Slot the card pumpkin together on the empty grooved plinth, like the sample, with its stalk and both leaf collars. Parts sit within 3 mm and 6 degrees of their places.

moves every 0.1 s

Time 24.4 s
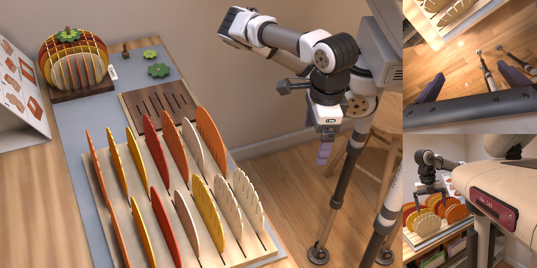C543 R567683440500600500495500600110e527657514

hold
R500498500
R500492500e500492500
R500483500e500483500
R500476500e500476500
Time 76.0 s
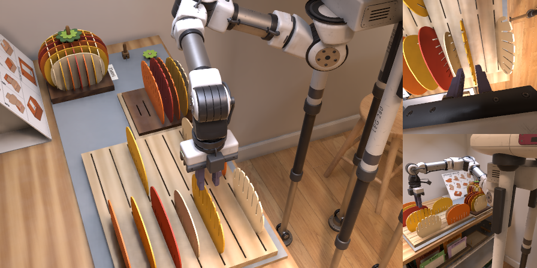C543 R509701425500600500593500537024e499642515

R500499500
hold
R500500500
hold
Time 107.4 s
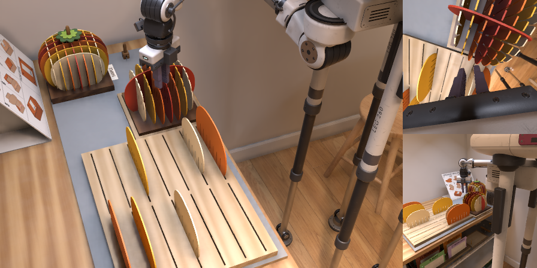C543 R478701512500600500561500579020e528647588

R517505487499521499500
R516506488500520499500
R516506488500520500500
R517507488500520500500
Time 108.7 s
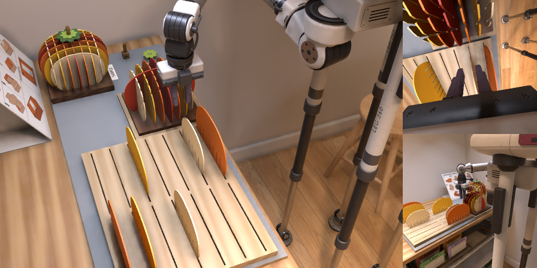C543 R490709504500600500593500537024e527647587

R500509500
R500518500
R500526500
R500527500
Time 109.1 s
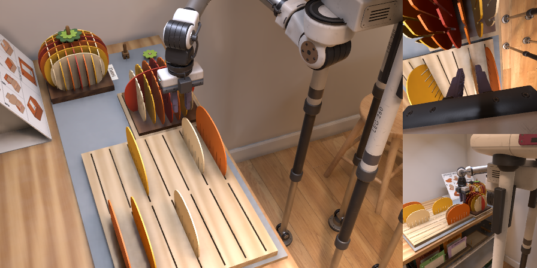C543 R490714504500600500593500537024e526649587

R500528500
R500528500
R500526500
R500521500
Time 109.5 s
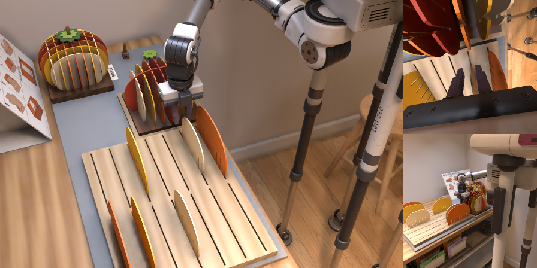C543 R490727504501600500593500537024e524654587

R501512500
hold
hold
R500500500500500500476
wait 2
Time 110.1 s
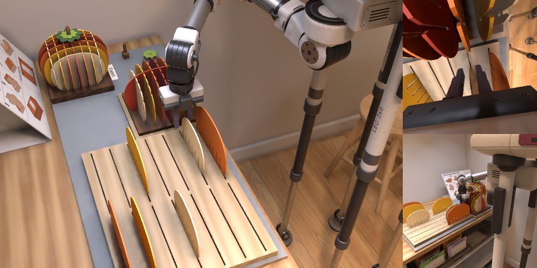C543 R491729504500600500593500537024e524656587

hold
hold
hold
hold
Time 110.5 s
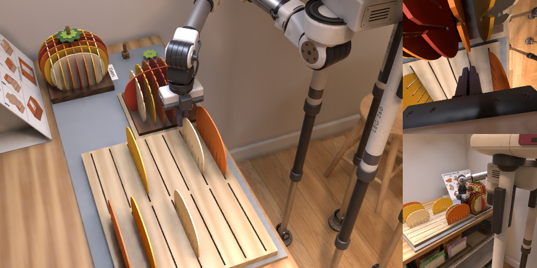C543 R491729504500600500593500537002e524656587

hold
R499487500
R499473501
R499456501500499500500
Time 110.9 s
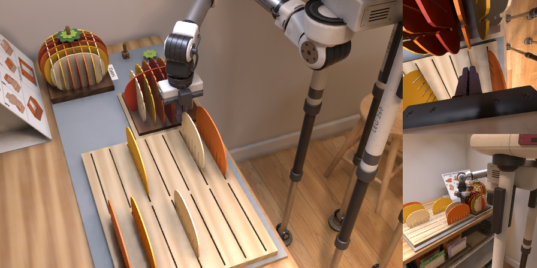C543 R490722504500600500593500537002e524654587

R498448503500497500500
R492447508500492500500
R487454513500487499500
R482467517500483499500
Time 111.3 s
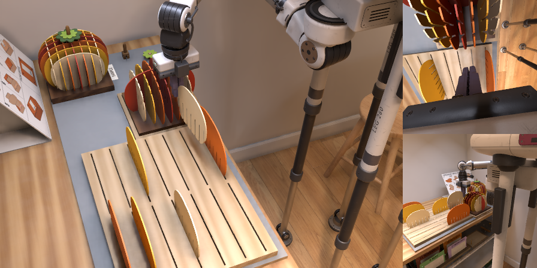C543 R487702507501600500587499549002e528646588

R481478519500480500500
R480486520500479500500
R480487520500479500500
R480487520501480500500
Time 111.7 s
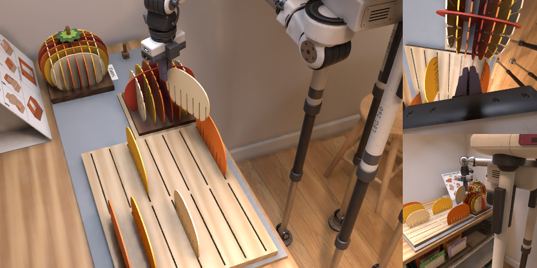C543 R480697514501600500572500569002e529648589

R480487520501480501500
R480487520500479500500
R480487520500479500500
R480487519500479500500
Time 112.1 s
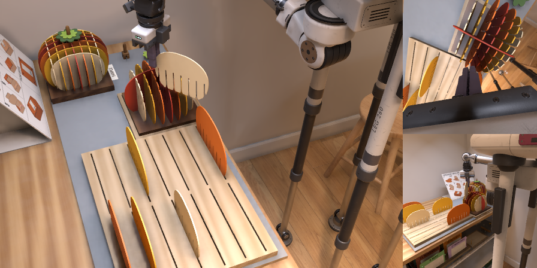C543 R471691523501600500547500588002e529649590

R480487519500480500500e500494498
R480487520500480500500e502487497
R480486520500479500500e501489497
R480486520500479501500
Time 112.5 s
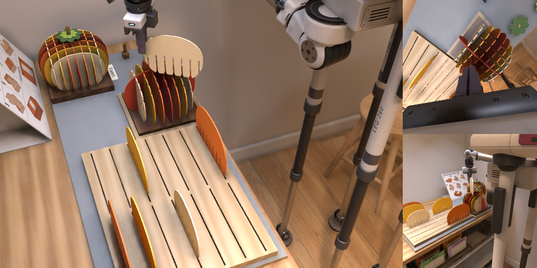C543 R463686529501600500524500597002e529646589

R480487520500479500500
R480488520501480500500
R481488519501479500500
R480489519500479501500
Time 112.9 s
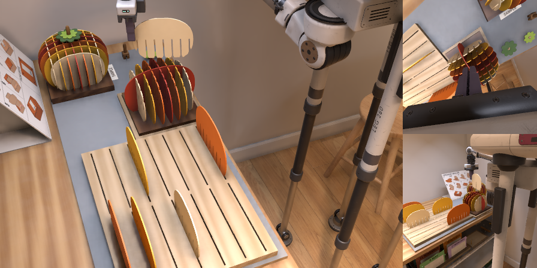C543 R454680538500600500491500600002e527647587

R480493519500479500500
R481506519500480500500
R483519517500482500500
R488527512500488500500
